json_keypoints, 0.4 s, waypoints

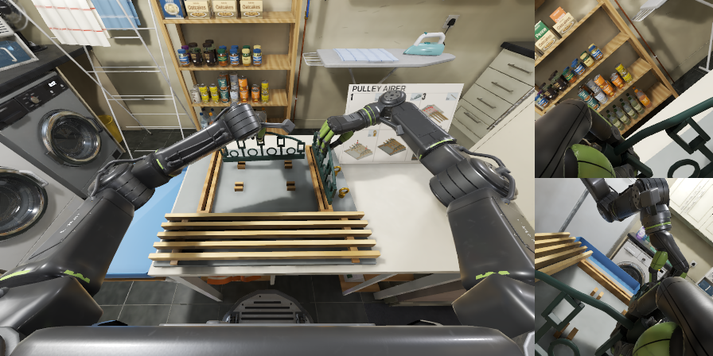R 552 -190 154, -10 44 -89, -15 88 45, 0, tips 15 43 123, 20 51 124, 4 49 124, -12 48 122, -28 48 108. L 603 21 163, 28 -3 -96, -96 9 -28, 0, tips 15 -42 123, 21 -50 125, 4 -52 123, -12 -48 122, -28 -52 109. Base. Head 0 50. Camera 104 -3 546, 64 0 -77, 0 -100 0
{"right": {"points": [564.0, -242.1, 261.3, 553.6, -198.3, 149.6, 550.6, -180.7, 158.6], "thumb": [14.6, 43.1, 123.2], "index": [20.2, 51.3, 124.0], "middle": [4.3, 48.9, 124.2], "ring": [-12.5, 47.5, 122.0], "little": [-27.8, 47.9, 108.2]}, "left": {"points": [569.9, 24.4, 278.3, 593.4, 21.8, 160.3, 612.5, 20.0, 165.8], "thumb": [15.1, -42.0, 123.0], "index": [21.5, -49.9, 125.2], "middle": [4.1, -51.8, 122.9], "ring": [-12.4, -48.0, 121.9], "little": [-27.6, -51.5, 109.4]}, "base": [0.0, 0.0, 0.000], "head": [0.000, 0.870]}

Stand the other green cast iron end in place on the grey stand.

{"right": {"points": [563.5, -240.8, 264.5, 553.2, -197.4, 152.6, 550.2, -179.5, 161.7], "thumb": [12.2, 54.7, 118.6], "index": [19.8, 45.1, 120.9], "middle": [4.6, 45.7, 122.4], "ring": [-12.5, 48.3, 122.0], "little": [-27.0, 47.5, 108.2]}, "left": {"points": [550.6, 113.7, 284.1, 571.2, 96.7, 166.7, 587.7, 87.0, 172.7], "thumb": [17.1, -57.1, 117.0], "index": [19.9, -38.9, 120.5], "middle": [4.1, -51.3, 122.7], "ring": [-12.4, -47.9, 121.9], "little": [-27.7, -49.6, 108.4]}, "base": [0.0, 0.1, 0.000]}
